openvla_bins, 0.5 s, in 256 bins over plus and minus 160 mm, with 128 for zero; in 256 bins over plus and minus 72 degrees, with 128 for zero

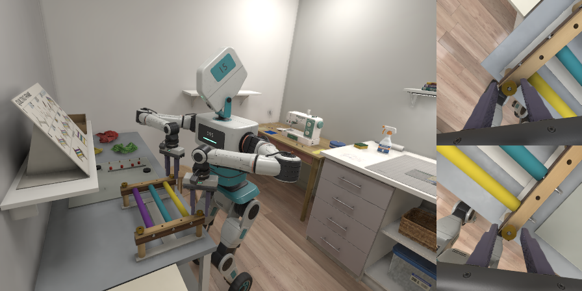R -247 158 1178, -7 93 36, -87 -23 43, 44. L -76 273 904, -6 93 35, -99 -9 6, 44. Base. Camera 709, 7 -93 -35

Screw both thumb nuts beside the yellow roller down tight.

128 128 128 128 127 128 36 128 128 128 128 128 128 36 128 128 128
